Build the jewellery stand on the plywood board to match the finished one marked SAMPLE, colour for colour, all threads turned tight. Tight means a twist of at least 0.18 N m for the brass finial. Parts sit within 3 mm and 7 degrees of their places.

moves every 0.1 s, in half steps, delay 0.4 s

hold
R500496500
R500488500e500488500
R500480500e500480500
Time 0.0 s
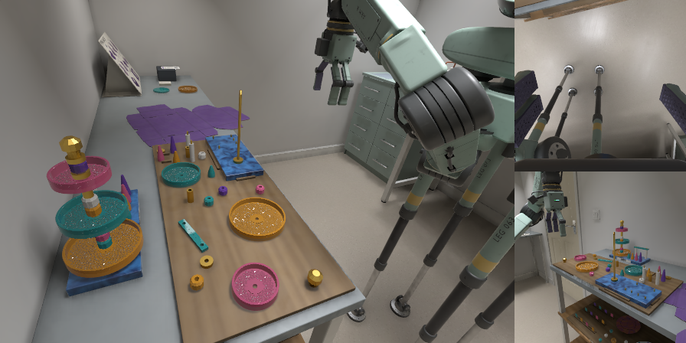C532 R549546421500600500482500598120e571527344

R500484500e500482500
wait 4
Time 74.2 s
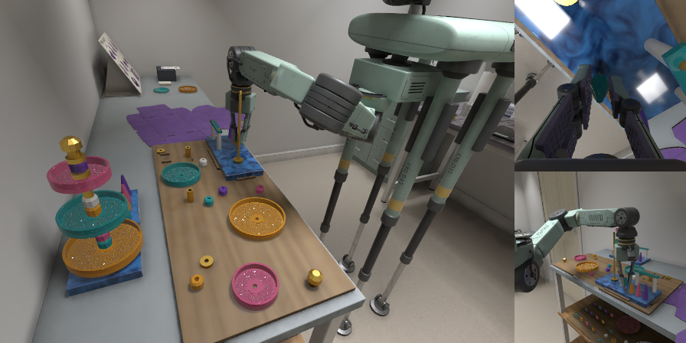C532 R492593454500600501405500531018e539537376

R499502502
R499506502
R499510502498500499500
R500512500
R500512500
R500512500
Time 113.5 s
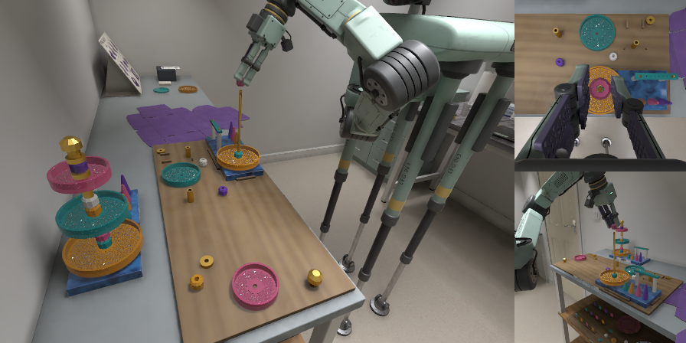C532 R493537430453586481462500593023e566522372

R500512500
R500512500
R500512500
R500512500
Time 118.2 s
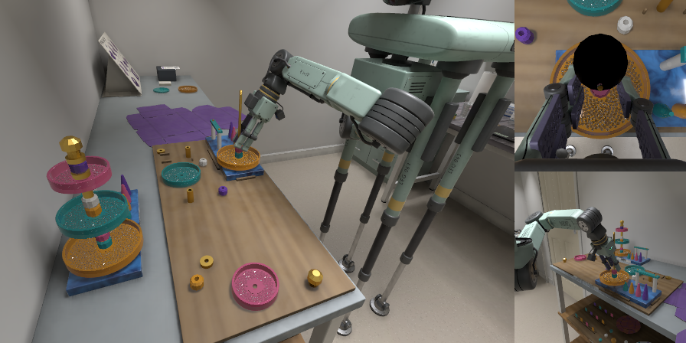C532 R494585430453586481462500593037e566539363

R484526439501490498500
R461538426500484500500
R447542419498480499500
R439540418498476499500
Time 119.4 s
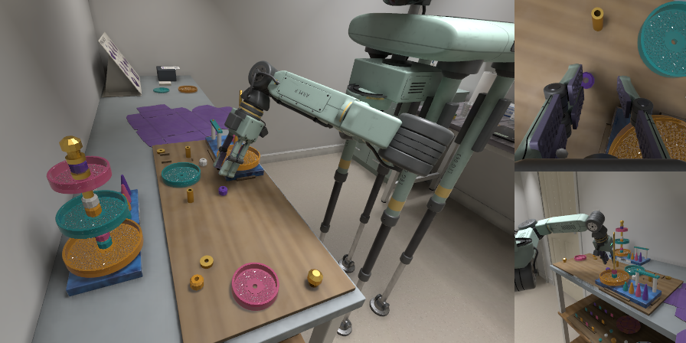C532 R482590397461587469438500579037e575548358

R480504486
hold
hold
hold
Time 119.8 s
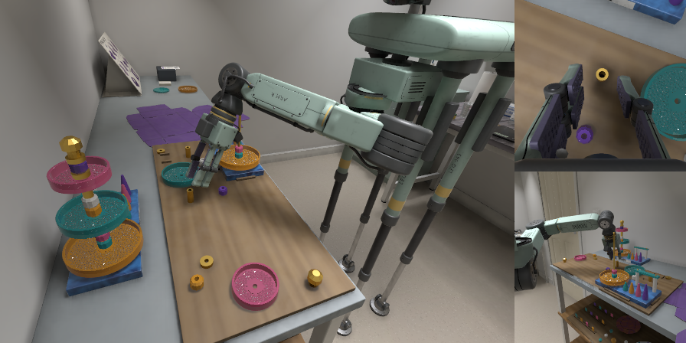C532 R468590385463587467433500574037e567549359

hold
hold
R499512502
R499526502
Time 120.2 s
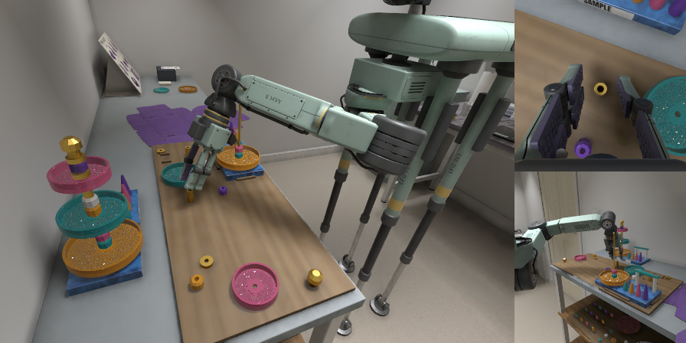C532 R465591384463586466433500574037e566549359

R500540500
R500544500
R500534500
R500524500
R500510500
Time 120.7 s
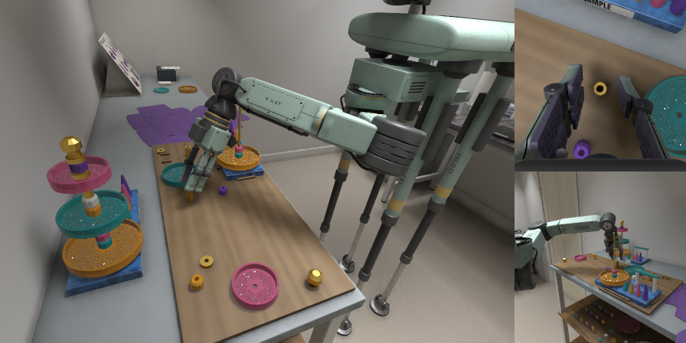C532 R465593384463586466433500574037e566550359

hold
hold
hold
R500500500
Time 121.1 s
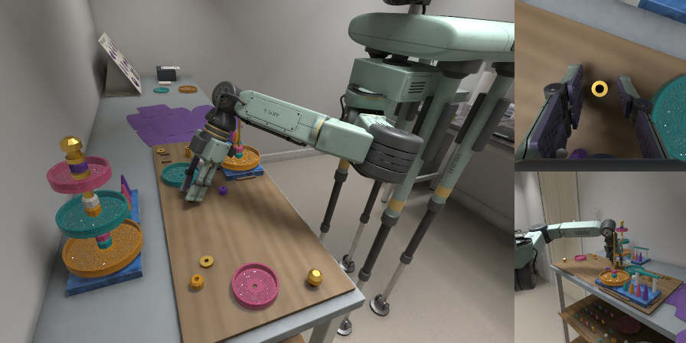C532 R465600384463586466433500574037e566553359

hold
hold
R500500500500500500470
hold
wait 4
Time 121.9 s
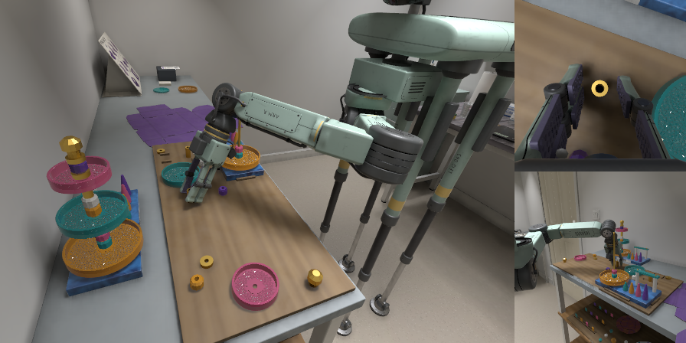C532 R465601384463586466433500574036e566554358

hold
hold
R500494500
R500480500
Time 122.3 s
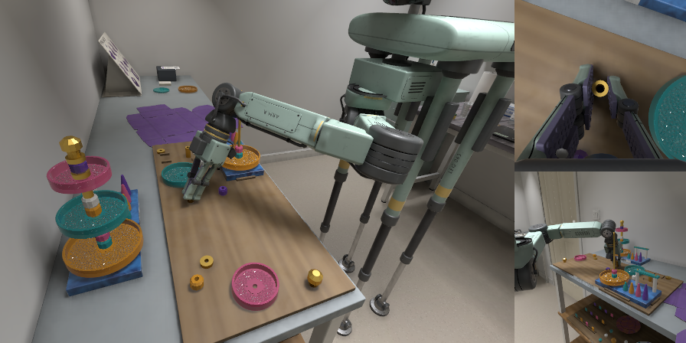C532 R465601384463586466433500574015e566554358

R501458503
R504436508
R505416515
R509404522
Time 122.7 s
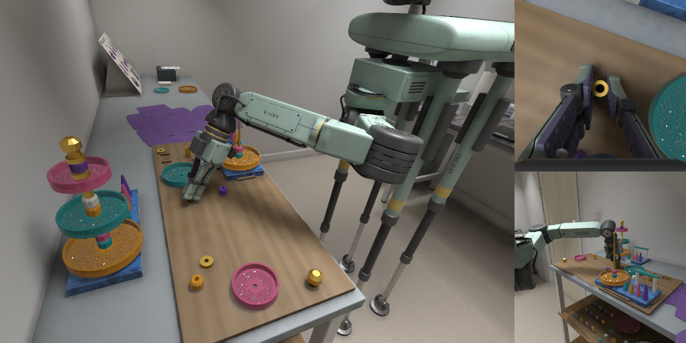C532 R465601384463586466433500574014e566553359

R513400535e492454516
R518400545
R521408553
R524414558
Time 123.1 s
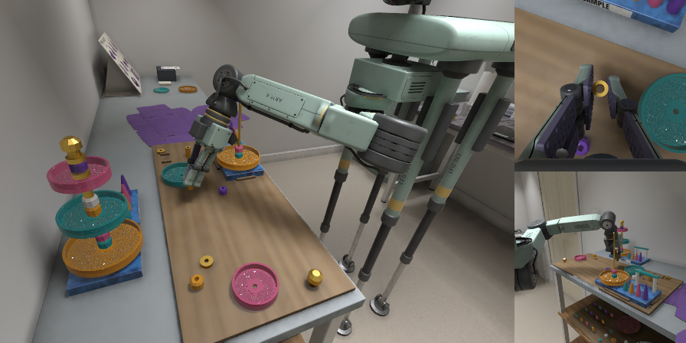C532 R466589385463586466433500574014e566547360

R525418565
R528420570
R529426572
R531426578
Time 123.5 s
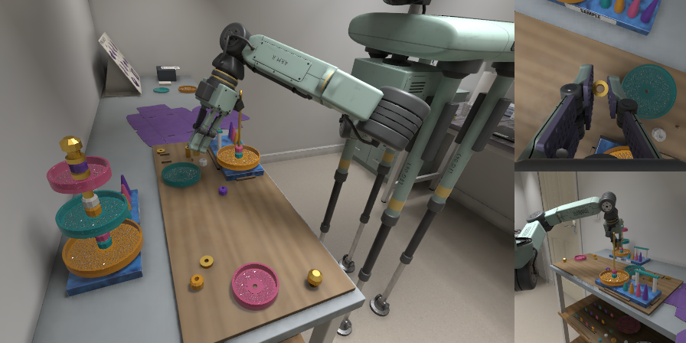C532 R469569394463586466433500574014e564537364

R538434576
R550442574
R559452566
R563462560e499476519
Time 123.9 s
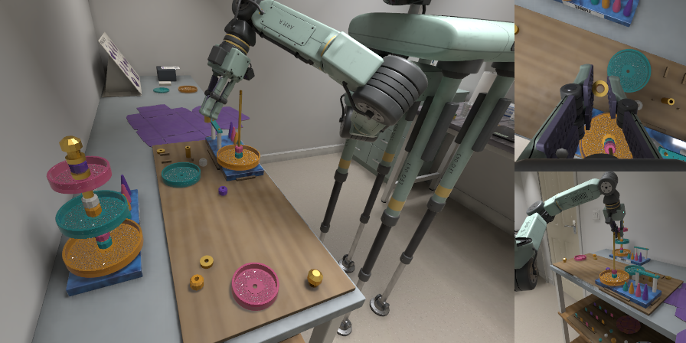C532 R475552408463586466433500574014e561526370

R555476548e494490511
R536490530e492498505
R518498515
R507502505
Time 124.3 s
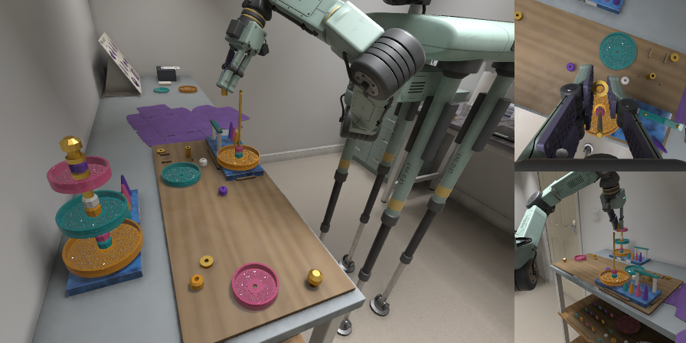C532 R485540423462586466433500574014e561517377

R502502501
hold
hold
hold
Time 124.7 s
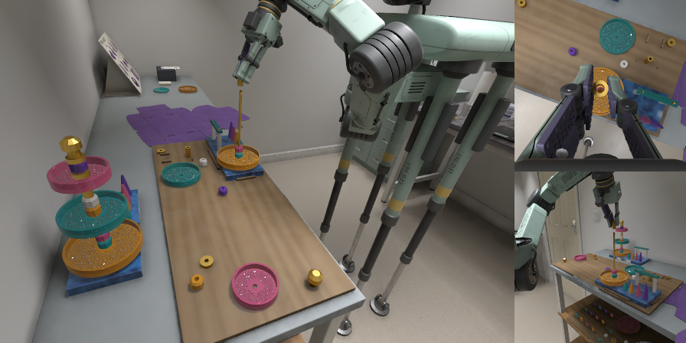C532 R493537430463586466433500574014e560516378

R500502500
R499506502
R501510503
R501512503
R500512500
R500512500
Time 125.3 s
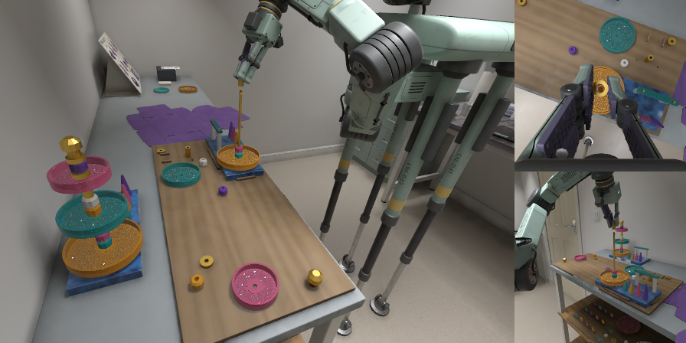C532 R493537430463586466433500574014e560516378

R500512500
R500512500
R498512499
R498512499
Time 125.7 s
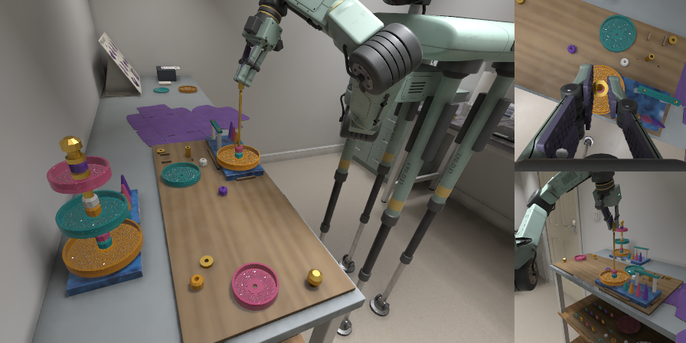C532 R493539430463586466433500574014e560516378

R501508498
R503504499
hold
R501500503
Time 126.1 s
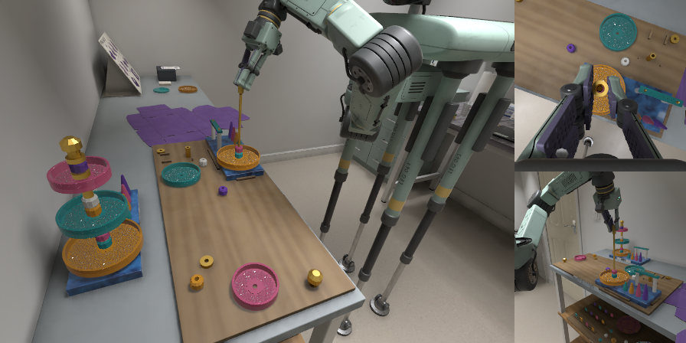C532 R493542430463586466433500574014e559517377

hold
R497500503
R497502501
R500506500
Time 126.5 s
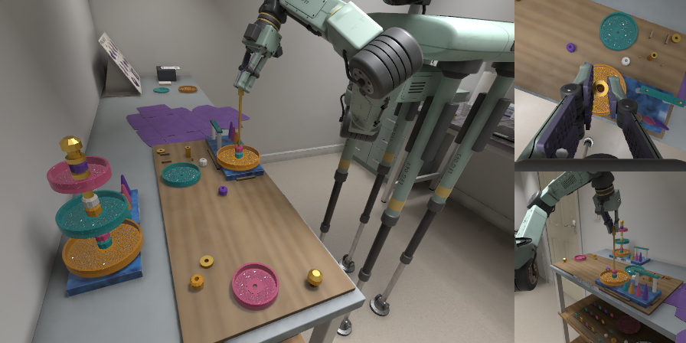C532 R493543430463586466433500574014e560518377

hold
hold
R500500500
hold
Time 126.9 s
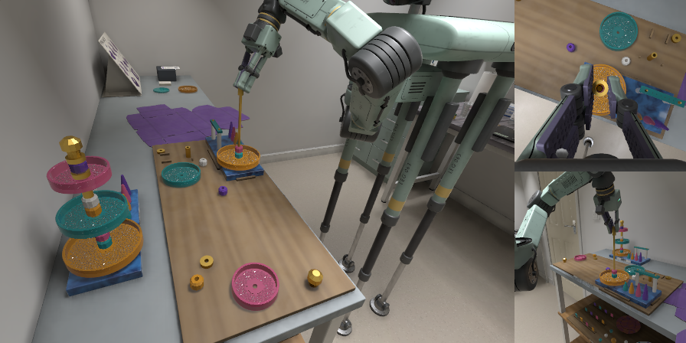C532 R493543430463586466433501574014e559517377

hold
R500510500
R500524500
R500546500
R500568500
R500584500
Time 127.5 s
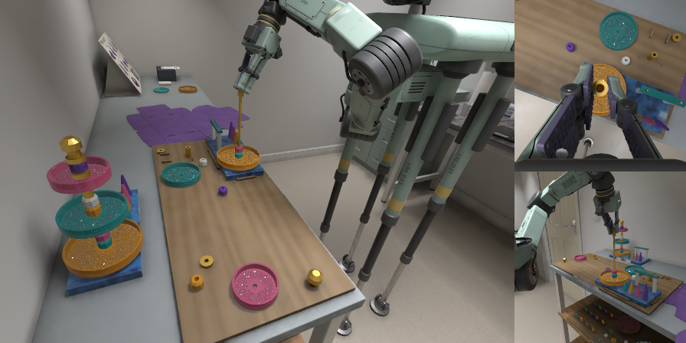C532 R493544430463586466433500574014e559518377

R500596500
R500594500
R500592500
R500578500
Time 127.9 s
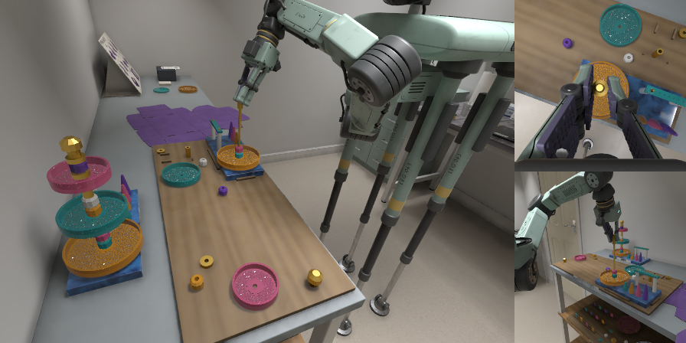C532 R493555430463586466433501574014e559521375

R500562500
R500542500
R500526500
R500512500
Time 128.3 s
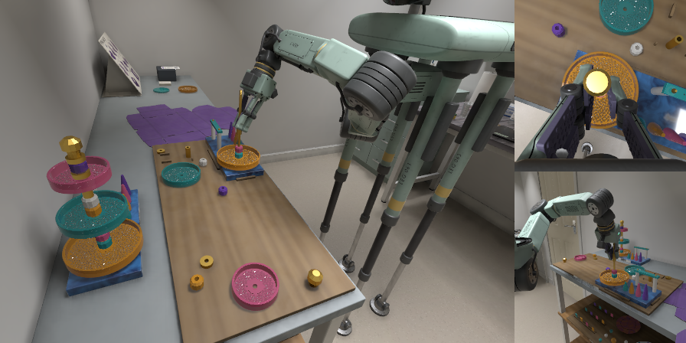C532 R493574430463586465433501574014e558527371

hold
hold
hold
R500500500500500500514
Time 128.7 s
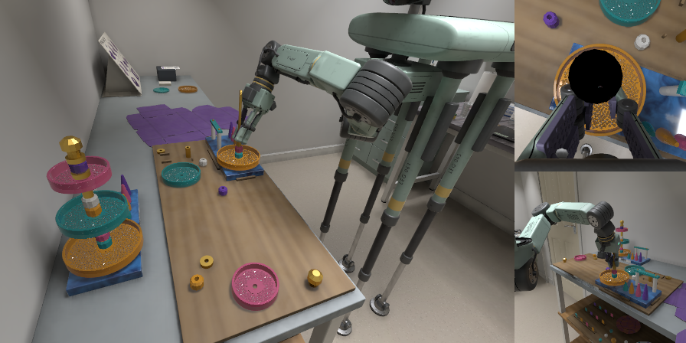C532 R493582430463586466433500574014e556529370

hold
hold
hold
hold
hold
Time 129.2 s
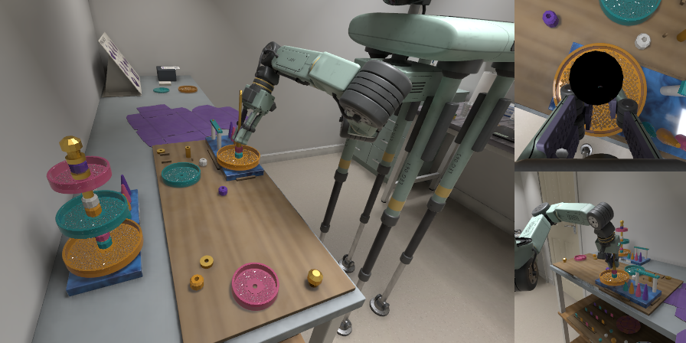C532 R493582430463586466433500574016e556530370

R500498500
R500488500
R501472498
R496446494
R492424486
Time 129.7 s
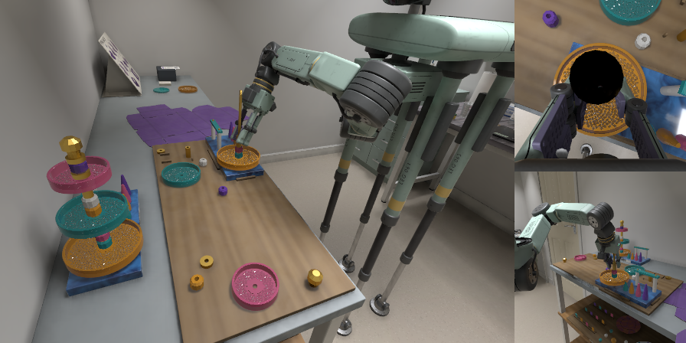C532 R493582430463586466433500574028e556530370

R481420472501500498500
R469428457504500495500
R449452441510500489500e498520489
R435478429517500483500
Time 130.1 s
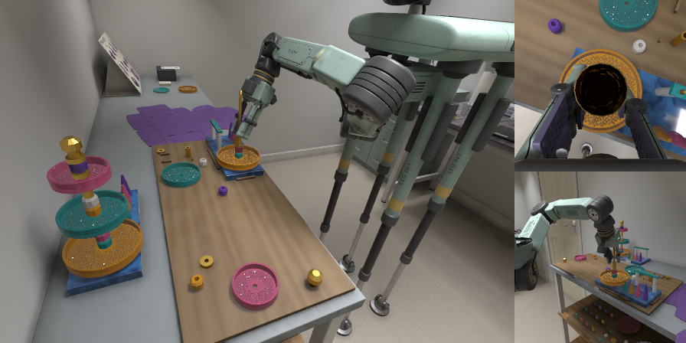C532 R493574429463586466433500574028e558528370

R424506427522500476500
R421526430523500472500
R425550443525500473500
R429570448525500473500
